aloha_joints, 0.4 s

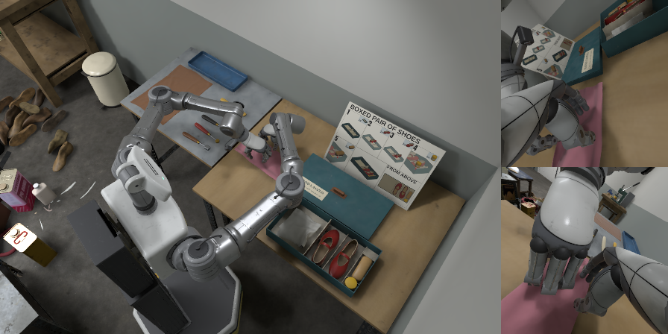R joints 85 17 -73 60 117 -64 -51, 669 130 52, -6 -1 -100, -24 97 0, 42, tips 14 22 134, 25 80 135, 6 80 135, -11 80 131. L joints 61 57 -59 106 -108 56 -170, 584 109 53, 4 4 -100, -64 77 1, 42, tips 14 -22 134, 25 -80 135, 7 -80 135, -12 -80 131. Torso joints 631. Base. Camera -7 -678 1493, 31 45 -84, 78 -63 -4
[1.068, 0.999, -1.029, 1.841, -1.888, 0.973, -2.975, 0.40, 0.014, -0.022, 0.134, 0.025, -0.080, 0.135, 0.007, -0.080, 0.135, -0.012, -0.080, 0.131, 1.491, 0.292, -1.278, 1.050, 2.034, -1.118, -0.893, 0.40, 0.014, 0.022, 0.134, 0.025, 0.080, 0.135, 0.006, 0.080, 0.135, -0.011, 0.080, 0.131, 0.631, 0.000, 0.000, 0.000]

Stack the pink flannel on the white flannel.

[1.246, 1.044, -1.389, 1.775, -1.791, 0.690, -3.003, 0.40, 0.014, -0.023, 0.134, 0.025, -0.080, 0.136, 0.007, -0.081, 0.136, -0.012, -0.080, 0.131, 1.451, 0.268, -1.306, 1.030, 2.002, -1.059, -0.881, 0.40, 0.014, 0.022, 0.134, 0.025, 0.080, 0.135, 0.006, 0.080, 0.136, -0.011, 0.080, 0.131, 0.633, 0.000, 0.000, 0.000]
